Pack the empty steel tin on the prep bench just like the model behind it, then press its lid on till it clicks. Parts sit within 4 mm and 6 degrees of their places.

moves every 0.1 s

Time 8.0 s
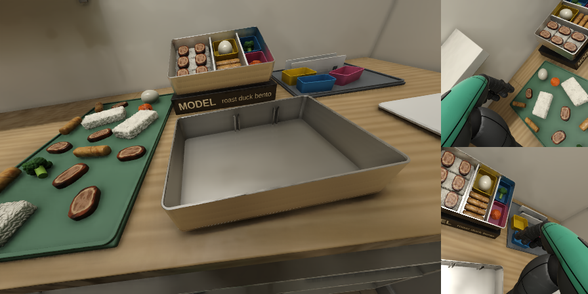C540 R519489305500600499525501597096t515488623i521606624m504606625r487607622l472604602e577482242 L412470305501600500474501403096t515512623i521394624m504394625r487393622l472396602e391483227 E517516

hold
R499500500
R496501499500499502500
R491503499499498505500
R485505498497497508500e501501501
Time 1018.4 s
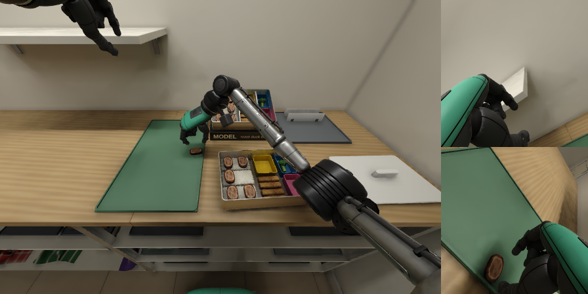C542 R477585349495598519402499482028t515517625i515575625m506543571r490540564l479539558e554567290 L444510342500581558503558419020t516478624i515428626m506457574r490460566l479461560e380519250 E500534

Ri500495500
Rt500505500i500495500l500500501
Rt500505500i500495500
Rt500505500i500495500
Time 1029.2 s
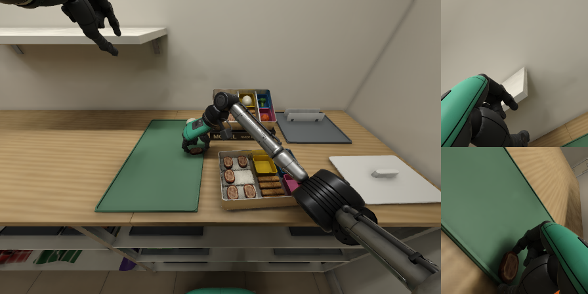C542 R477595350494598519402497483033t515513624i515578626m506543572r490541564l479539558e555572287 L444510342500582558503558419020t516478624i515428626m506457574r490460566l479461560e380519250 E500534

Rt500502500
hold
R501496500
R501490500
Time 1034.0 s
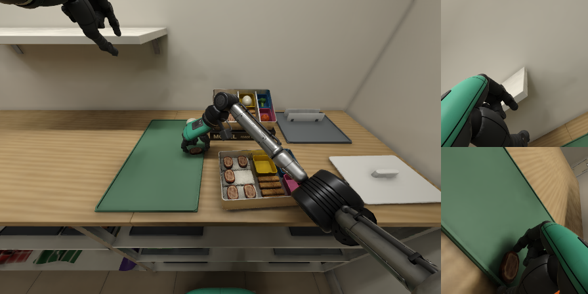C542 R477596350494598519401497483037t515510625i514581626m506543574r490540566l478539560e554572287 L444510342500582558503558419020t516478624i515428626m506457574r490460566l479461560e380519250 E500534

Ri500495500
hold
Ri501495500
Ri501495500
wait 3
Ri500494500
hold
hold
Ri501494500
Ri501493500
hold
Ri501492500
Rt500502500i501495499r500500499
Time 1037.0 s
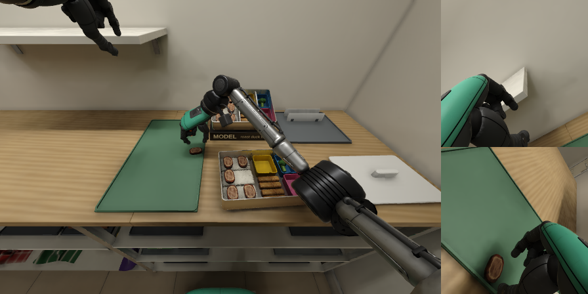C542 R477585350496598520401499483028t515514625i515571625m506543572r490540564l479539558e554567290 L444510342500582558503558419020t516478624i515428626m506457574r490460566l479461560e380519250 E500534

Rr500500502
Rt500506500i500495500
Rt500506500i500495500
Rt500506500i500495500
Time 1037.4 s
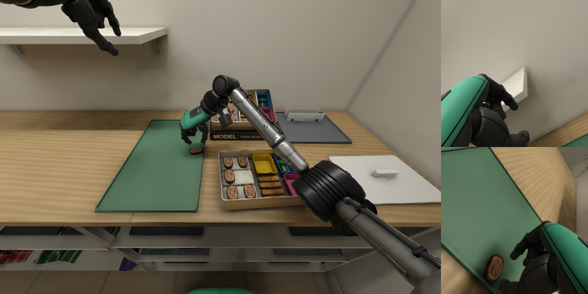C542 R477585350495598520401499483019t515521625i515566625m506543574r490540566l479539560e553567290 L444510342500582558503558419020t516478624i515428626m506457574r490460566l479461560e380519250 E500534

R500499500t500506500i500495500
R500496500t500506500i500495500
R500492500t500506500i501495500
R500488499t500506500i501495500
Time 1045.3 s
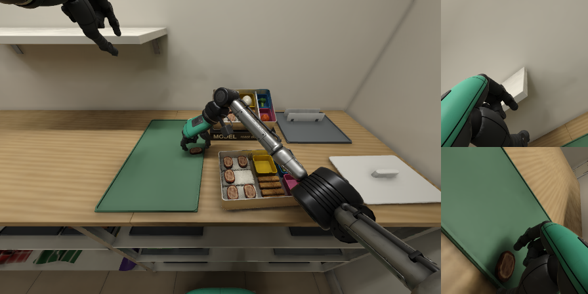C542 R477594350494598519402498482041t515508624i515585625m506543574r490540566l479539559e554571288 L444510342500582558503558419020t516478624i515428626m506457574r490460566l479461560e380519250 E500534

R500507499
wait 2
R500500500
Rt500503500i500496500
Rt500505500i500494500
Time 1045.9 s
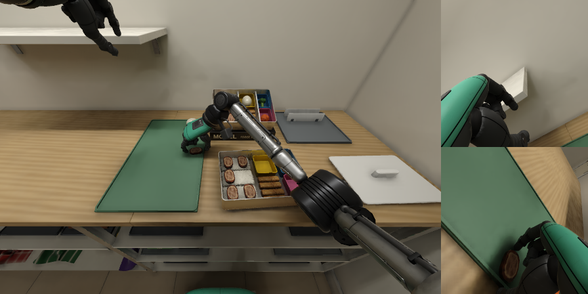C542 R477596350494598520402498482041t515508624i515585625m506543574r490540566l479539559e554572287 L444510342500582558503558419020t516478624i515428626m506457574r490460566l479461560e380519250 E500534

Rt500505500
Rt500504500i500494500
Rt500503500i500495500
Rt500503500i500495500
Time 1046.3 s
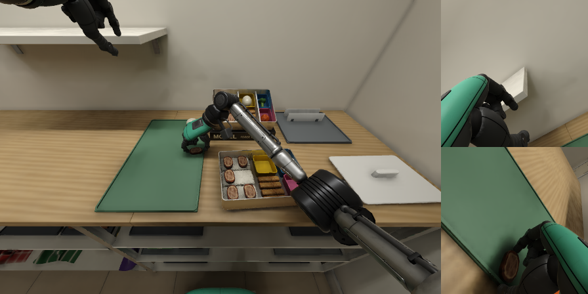C542 R477596350494598520402498482034t515513624i514580625m506543574r490540566l479539559e554572287 L444510342500582558503558419020t516478624i515428626m506457574r490460566l479461560e380519250 E500534

Rt500498500i501495500
Ri501495500
Rt500502500i501498500m500500499r500500499
Rm500500498l500500499
Rr500500498
Ri500498500m500500498l500500498
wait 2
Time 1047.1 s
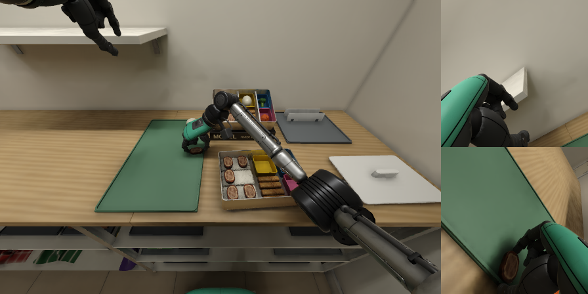C542 R477596350494598520402498482033t515514625i514579625m506543572r490540564l479539558e554572287 L444510342500582558503558419020t516478624i515428626m506457574r490460566l479461560e380519250 E500534

R500494500i501497500r500501499
R500487500
R500478500
R500473500500500499500t500502500i500497500
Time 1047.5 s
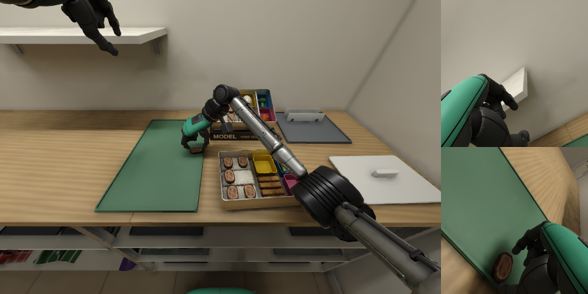C542 R477590350494598520402498482030t515515625i515577625m506543572r490541563l479539557e553570288 L444510342500582558503558419020t516478624i515428626m506457574r490460566l479461560e380519250 E500534

R500475500
Rt500501500i499500500m500500503r500499503l500500502
Rt500505500i500495500
hold
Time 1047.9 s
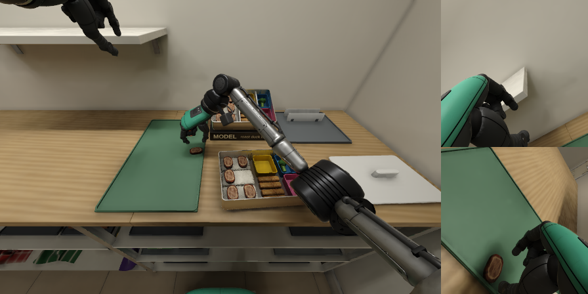C542 R477585350495598520402499482025t515518625i515573625m506543574r490540566l479539559e553567290 L444510342500582558503558419020t516478624i515428626m506457574r490460566l479461560e380519250 E500534

R500499500t500505500i500495500
Rt500505500i500495500
Rt500505500i500495500
Rt500505500i500495500
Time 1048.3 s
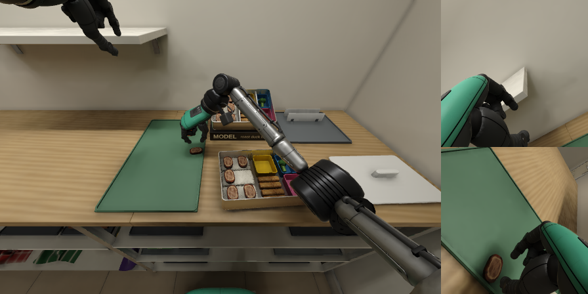C542 R477585350495598519402499482016t515524625i515568625m506543574r490540566l479539559e553567290 L444510342500582558503558419020t516478624i515428626m506457574r490460566l479461560e380519250 E500534

Rt500505500i500495500
R500497500t500505500i500495500
R500493500t500505500i500495500
R500489499t500505500i501495500
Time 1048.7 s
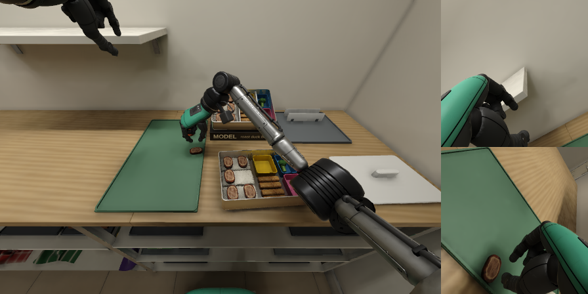C542 R477583350495598519402499482008t515530625i515562626m506543574r490540566l479539559e553566290 L444510342500582558503558419020t516478624i515428626m506457574r490460566l479461560e380519250 E500534

R500487499t500499500i500501500
R499490500t500492500i500510500
R497495501500501500500t500486500i499516500
R497499500t500483500i500519500
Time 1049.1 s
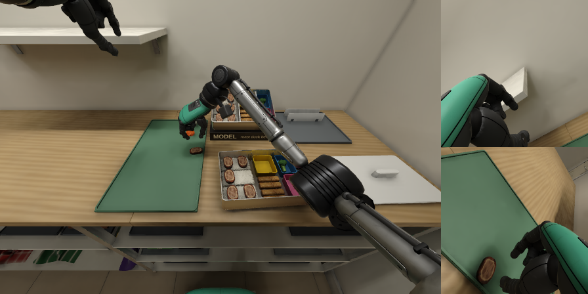C542 R476580350495598519402499482022t515521625i515572626m506543575r490540566l479539559e552564291 L444510342500582558503558419020t516478624i515428626m506457574r490460566l479461560e380519250 E500534

Rt500484500i500516500
Ri500510500
R500500500
hold
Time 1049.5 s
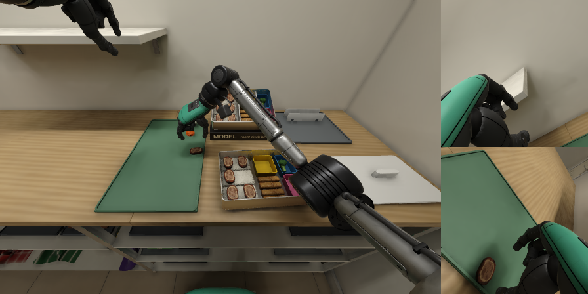C542 R476580350495598519402499482041t515508625i515585626m506543575r490540566l479539559e552564291 L444510342500582558503558419020t516478624i515428626m506457574r490460566l479461560e380519250 E500534

hold
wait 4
R503506499
R504513499500500501500
R504520499
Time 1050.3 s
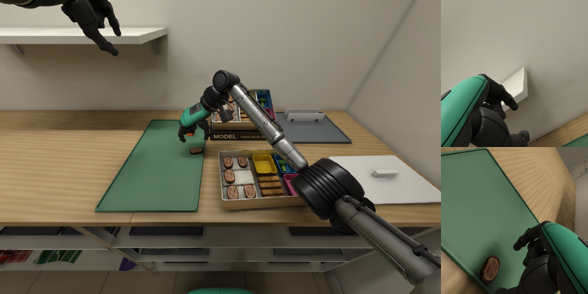C542 R477583350495598520402498482042t515508625i515585626m506543575r490540566l479539559e553566290 L444510342500582558503558419020t516478624i515428626m506457574r490460566l479461560e380519250 E500534

R502522500
R500525500
R500524500
R500519500
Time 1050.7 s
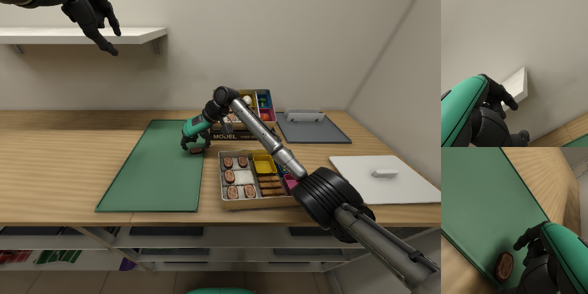C542 R477593350494598519402498482042t515508625i515585626m506543575r490540566l479539559e554571288 L444510342500582558503558419020t516478624i515428626m506457574r490460566l479461560e380519250 E500534

R500513500
hold
R500502499
hold
hold
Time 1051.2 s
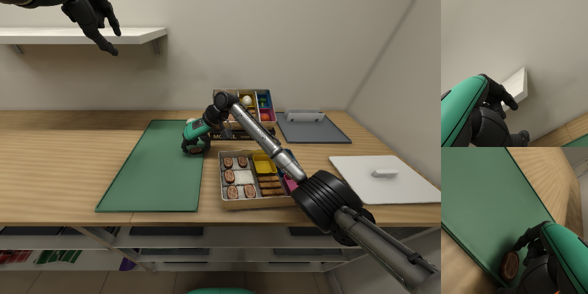C542 R477596350494598520402498482041t515508625i515585626m506543575r490540566l479539559e554572287 L444510342500582558503558419020t516478624i515428626m506457574r490460566l479461560e380519250 E500534

Rt500501500i500499500
Rt500504500i500496500
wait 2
Rt499503500i500496500
hold
Rt500503500i501496500
Rt500503500i500496500
Ri500496500
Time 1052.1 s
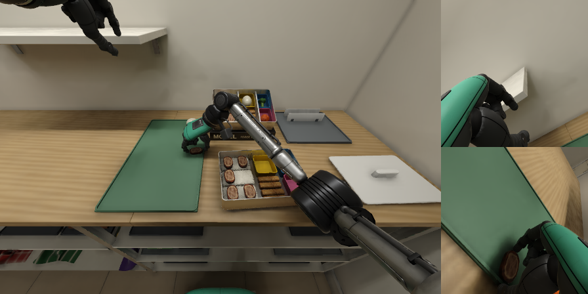C542 R477595350494598519402498482034t515514625i515582626m506543575r490540566l479539559e554572287 L444510342500582558503558419020t516478624i515428626m506457574r490460566l479461560e380519250 E500534

Rt500499500i500496500
Ri500495500
Ri501495500
Ri500494500
Rt500501500i501498500
Rt500502500i501498500m500500498r500500499l500500499
Rt500503499i501497499r500501498
Rm500500498
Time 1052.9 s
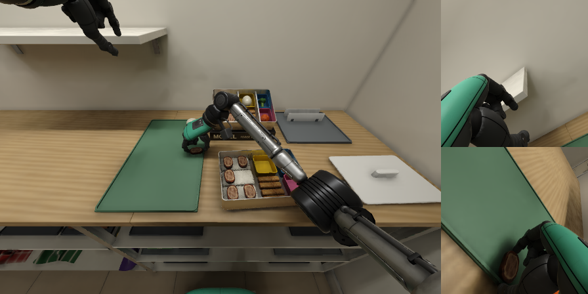C542 R477595350494598520402498482032t515514624i515579625m506543573r490540565l478539558e554572287 L444510342500582558503558419020t516478624i515428626m506457574r490460566l479461560e380519250 E500534

Rm500500498l501500499
Rt500501500r500500499
R501499500
R501494500
R501487500
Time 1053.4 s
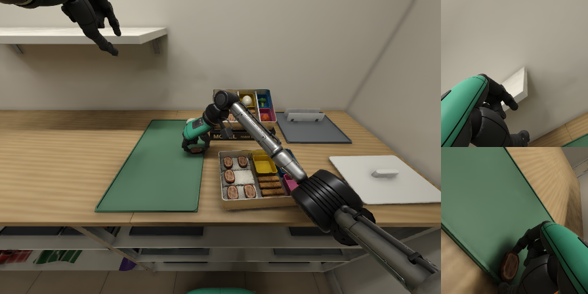C542 R478594350494598519402498482031t515515624i515579625m506543571r490541564l479539558e554572287 L444510342500582558503558419020t516478624i515428626m506457574r490460566l479461560e380519250 E500534

R500478500i500497500
R500473500500500499500t500501500i500497500
R499481500
R499492500t500502500i500498500
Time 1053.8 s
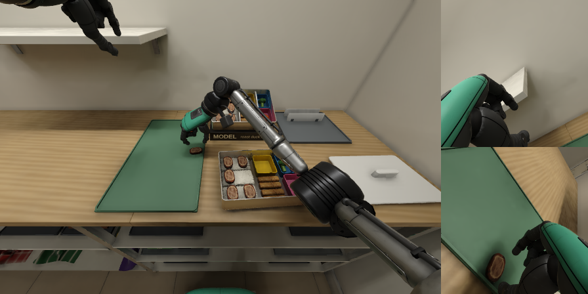C542 R477586350495598520402499482029t515516624i515575625m506543571r490541564l479539558e553568289 L444510342500581558503558419020t516478624i515428626m506457574r490460566l479461560e380519250 E500534

Rt500503500i500498500m500500503r500500502l500500502
Rt500504500i500496500
Rt500504500
Rt500504500i500496500
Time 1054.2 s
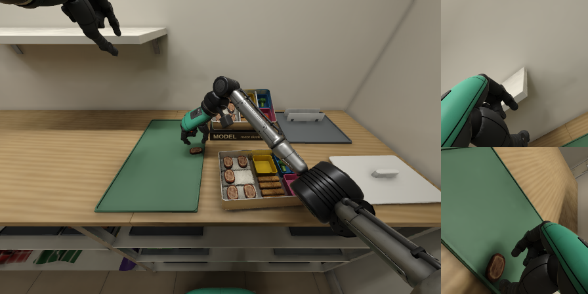C542 R477586350495598519402499482023t515520624i515572625m506543574r490541566l479539559e553568289 L444510342500582558503558419020t516478624i515428626m506457574r490460566l479461560e380519250 E500534

Rt500504500i500497500
Rt500504500i500496500
R500498500t500504500
R500494500t500504500i500496500
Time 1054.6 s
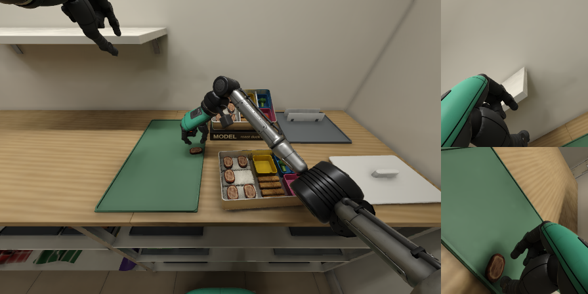C542 R477586350495598519402499482016t515524624i515568625m506543574r490541566l479539560e553568289 L444510342500582558503558419020t516478624i515428626m506457574r490460566l479461560e380519250 E500534

R500489500t500504500
R500484499t500504500i500496500
R499484499t500494500i500507500
R497490500500501500500t500487500i500513500
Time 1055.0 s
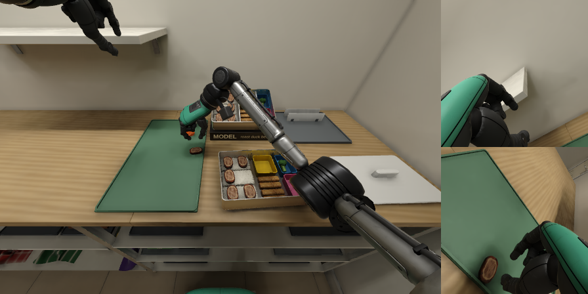C542 R477580350495598520402499482017t515525624i515569625m506543574r490541566l479539560e552565290 L444510342500582558503558419020t516478624i515428626m506457574r490460566l479461560e380519250 E500534

R496497501t500482500i500518500
Rt500486500i500513500
hold
hold
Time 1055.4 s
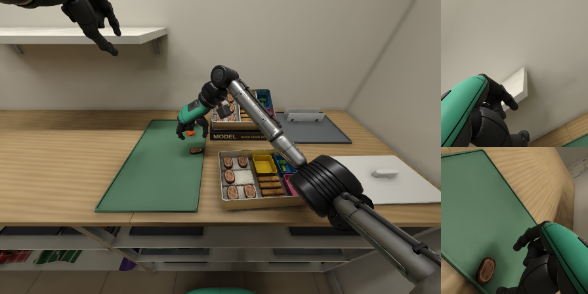C542 R476580350496598519401499483040t515509624i515584625m506543574r490541566l479539560e551564291 L444510342500582558503558419020t516478624i515428626m506457574r490460566l479461560e380519250 E500534

Rt500499500
R501502499
R503508499500499501500
R504515499
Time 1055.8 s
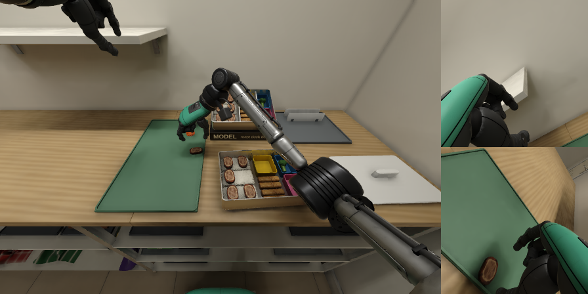C542 R477582350495598519402498482041t515508624i515585625m506543574r490541566l479539560e552566290 L444510342500582558503558419020t516478624i515428626m506457574r490460566l479461560e380519250 E500534

R503520500
R501523500
R500525499
R500523499
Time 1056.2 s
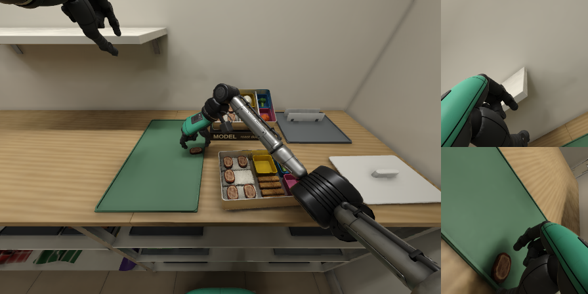C542 R477592350495598519402498482041t515508624i515585625m506543574r490541566l479539560e553570288 L444510342500582558503558419020t516478624i515428626m506457574r490460566l479461560e380519250 E500534

R500517500
R500511500
hold
hold
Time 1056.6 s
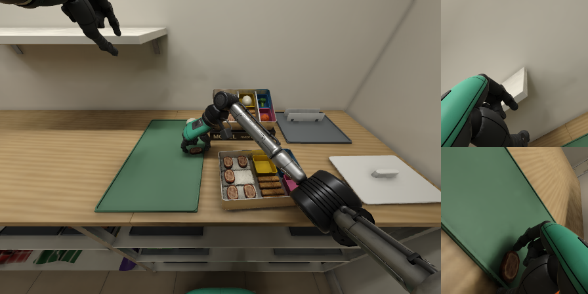C542 R477596350494598519402498483041t515508624i515585625m506543574r490541566l479539560e553572287 L444510342500582558503558419020t516478624i515428626m506457574r490460566l479461560e380519250 E500534

Rt500501500i500498500
Rt500505500i500495500
hold
Rt500504500i500495500
Rt500503500i500495500
Rt500503500i500495500
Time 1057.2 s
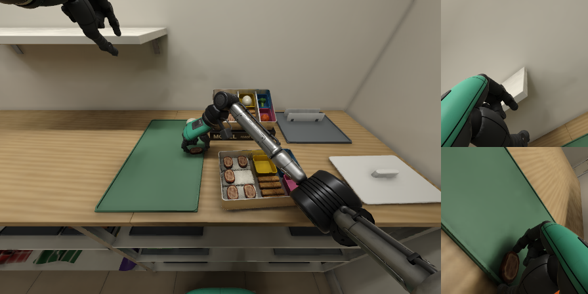C542 R477595350494598519402498482033t515513624i515579625m506543574r490541566l479539560e553572287 L444510342500582558503558419020t516478624i515428626m506457574r490460566l479461560e380519250 E500534

Rt500503500i500495500
Rt500499500i500500501
Rt500501500i500498500m500500499l500500499
Rm500500498r500500499
Rt500503500i500497500r500500498l500500498
Ri500497500m500500498
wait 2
R501496501
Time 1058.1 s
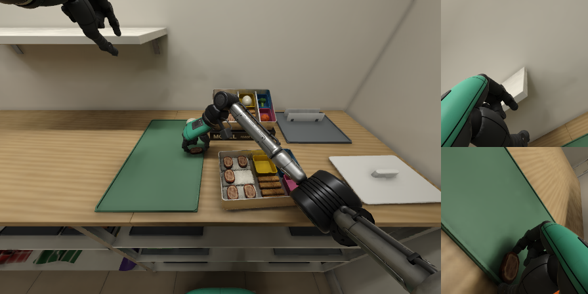C542 R477595350494598519402498482032t515514625i515578626m506544571r490541564l479539558e553572287 L444510342500582558503558419020t516478624i515428626m506457574r490460566l479461560e380519250 E500534

R501489501
R500480500
R500473500
R500475499500500499500t500502500i501497500
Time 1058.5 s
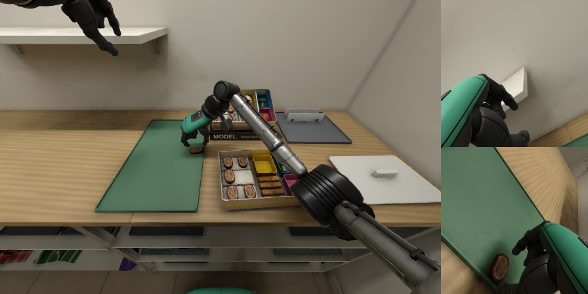C542 R477587350495598520402498482029t515516625i515576626m506544571r490541564l479539558e553569289 L444510342500582558503558419020t516478624i515428626m506457574r490460566l479461560e380519250 E500534

R500485500
Ri500497500m500500503r500500502l500500502
Rt500505500i500494500
hold
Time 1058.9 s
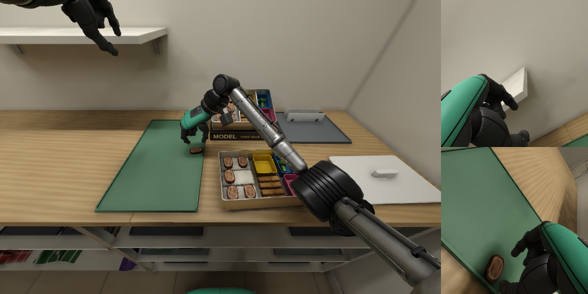C542 R477585350495598519402499482023t515520625i515571626m506543574r490540565l479539559e553567289 L444510342500582558503558419020t516478624i515428626m506457574r490460566l479461560e380519250 E500534

Rt500505500i500494500
Rt500505500i500494500
Rt500505500i500494500
Rt500505500i500494500
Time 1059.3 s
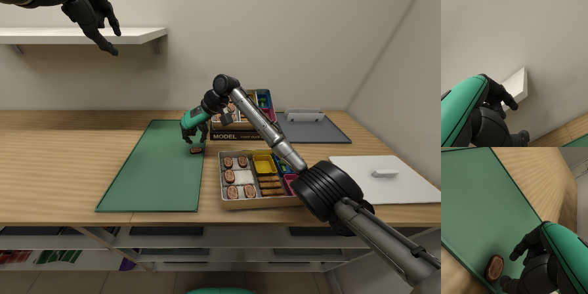C542 R477585350495598519402499482013t516525625i516564626m506543574r490541566l478539559e553567290 L444510342500582558503558419020t516478624i515428626m506457574r490460566l479461560e380519250 E500534

R500497500t499505500i500494500
R500493500t499505500i500494500
R500489500t500505500i501494500
R500487499t500502500i500497500
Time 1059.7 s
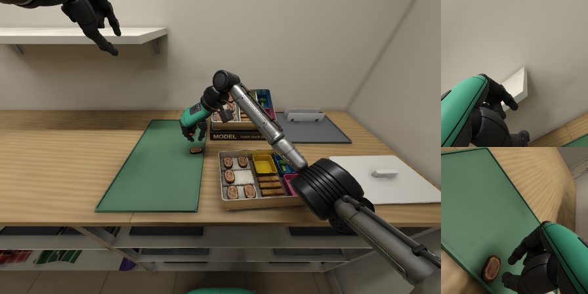C542 R477582350495598519402499482004t515531625i516557626m506543574r490541566l479539559e552566290 L444510342500582558503558419020t516478624i515428626m506457574r490460566l479461560e380519250 E500534

R498489500500501500500t500495500i499510500
R496494501500502500500t500489500i499517500
R496499502500503500500t500484500i499521500
R498500501t500482500i500520500
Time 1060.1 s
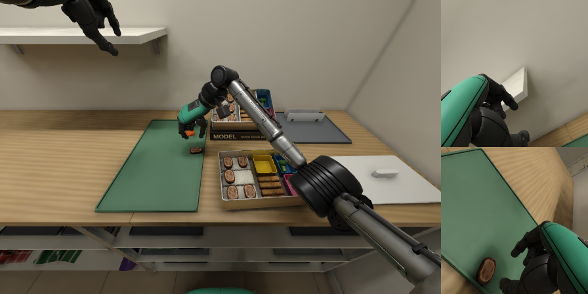C542 R476580351496598519401499485025t515519625i515575626m506544574r490541566l479539559e551565291 L444510342500582558503558419020t516478624i515428626m506457574r490460566l479461560e380519250 E500534

Ri500513499
Ri500507499
hold
hold
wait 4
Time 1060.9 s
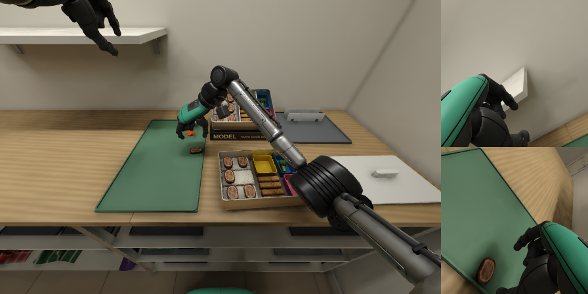C542 R476580351496598520401499485041t515508625i515585625m506544574r490541566l479539559e551565291 L444510342500582558503558419020t516478624i515428626m506457574r490460566l479461560e380519250 E500534

R503506499500499501500
R505513499
R504520500500499501500
R502523500
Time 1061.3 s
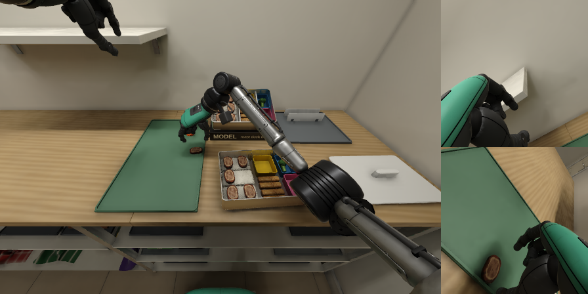C542 R477584351495598520401498484041t515508625i515585625m506544574r490541566l479539559e553568289 L444510342500582558503558419020t516478624i515428626m506457574r490460566l479461560e380519250 E500534

R500524500
R500523500
R500519499
R500513499
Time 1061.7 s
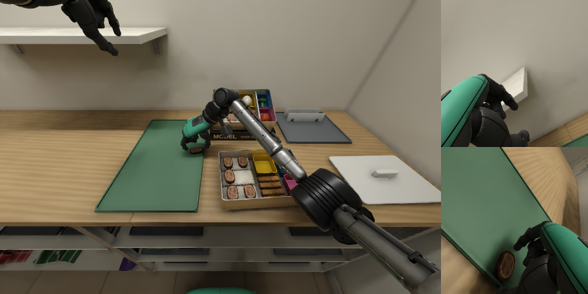C542 R477594350495598519401498484041t515509625i515585625m506544574r490541566l479539559e553572287 L444510342500582558503558419020t516478624i515428626m506457574r490460566l479461560e380519250 E500534

R500506500
hold
hold
hold
Rt500504500i500494500
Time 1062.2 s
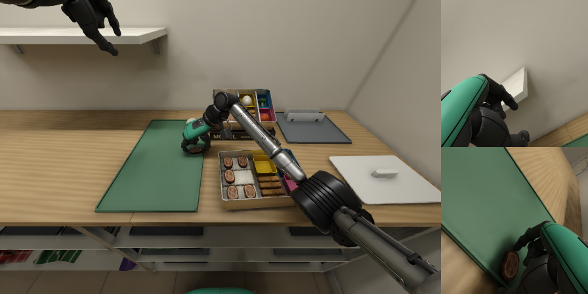C542 R477596351494598520401498484041t515509625i515585625m506544574r490541566l479539559e553572287 L444510342500582558503558419020t516478624i515428626m506457574r490460566l479461560e380519250 E500534

hold
Rt500504500
Rt500503500i500495500
Rt500503500i500495500
Rt500503500i500499500
Rt500504500i500501500
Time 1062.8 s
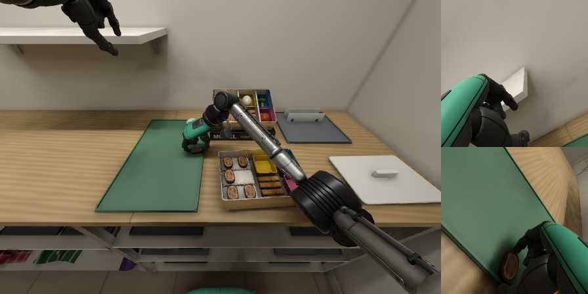C542 R477596351494598520401498484032t515515625i515580625m506544574r490541566l479539559e553572287 L444510342500582558503558419020t516478624i515428626m506457574r490460566l479461560e380519250 E500534

Rt501501500i501498500m500500499
Rm500500498r500500499l500500499
Ri500496500r500500498
Rt500501500m500500498l501500498
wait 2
R500494500
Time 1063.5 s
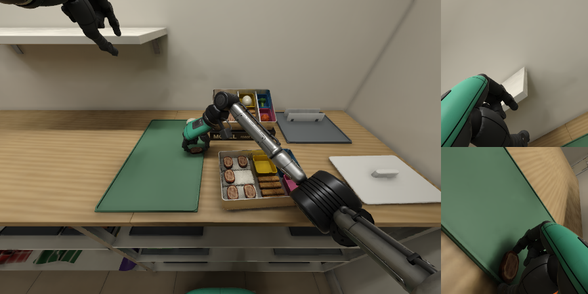C542 R477595351494598520401498484032t515514625i515579625m506544572r491540564l479539558e553572287 L444510342500582558503558419020t516478624i515428626m506457574r490460566l479461560e380519250 E500534

R500487500
R500478500500500499500
R500473500t500502500i501497500
R500476499500500499500
